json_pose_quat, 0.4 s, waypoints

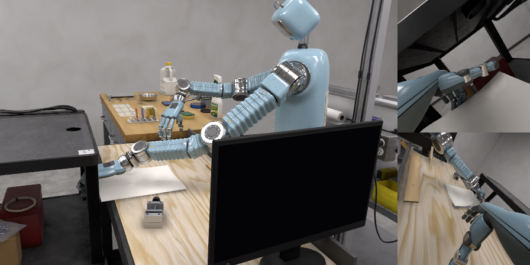R 565 15 100, -7 -14 -99, 0 99 -14, 108, tips 16 23 126, 25 155 127, 7 155 127, -11 156 122, -28 156 103. L 663 502 -12, 19 9 -98, -70 -69 -20, 4, tips 118 -58 67, 22 -78 114, 5 -78 113, -11 -77 110, -34 -114 107. Camera -169 1415 562, 39 -88 -27, -91 -41 3
{"right": {"position": [0.565, 0.015, 0.100], "rotation": [0.034, -0.004, -0.997, 0.070], "gripper": 0.108, "thumb": [0.016, 0.023, 0.126], "index": [0.025, 0.155, 0.127], "middle": [0.007, 0.155, 0.127], "ring": [-0.011, 0.156, 0.122], "little": [-0.028, 0.156, 0.103]}, "left": {"position": [0.663, 0.502, -0.012], "rotation": [0.081, -0.916, 0.386, -0.071], "gripper": 0.004, "thumb": [0.118, -0.058, 0.067], "index": [0.022, -0.078, 0.114], "middle": [0.005, -0.078, 0.113], "ring": [-0.011, -0.077, 0.110], "little": [-0.034, -0.114, 0.107]}}

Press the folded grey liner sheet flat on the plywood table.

{"right": {"position": [0.565, 0.016, 0.100]}, "left": {"position": [0.646, 0.485, -0.022], "rotation": [0.082, -0.917, 0.385, -0.071], "gripper": 0.006, "thumb": [0.118, -0.057, 0.067], "index": [0.022, -0.079, 0.113], "middle": [0.005, -0.079, 0.114], "ring": [-0.011, -0.078, 0.109], "little": [-0.034, -0.113, 0.106]}}
